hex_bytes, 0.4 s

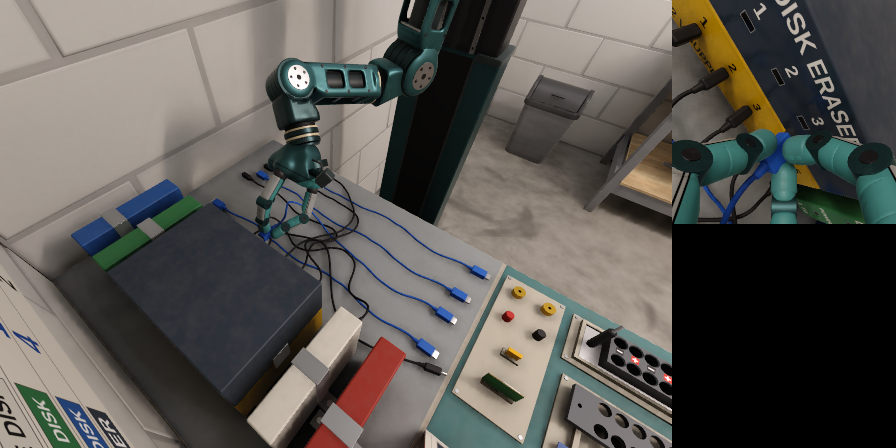R -105 429 350, -43 66 -62, -90 -38 23, 10, tips 0 -15 152, 7 4 148, -15 9 153. Base. Camera 542, 2 77 64, 100 -3 0

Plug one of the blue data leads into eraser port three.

84E83E86E7DF8127EBFFF800800800800800800800800800800800800
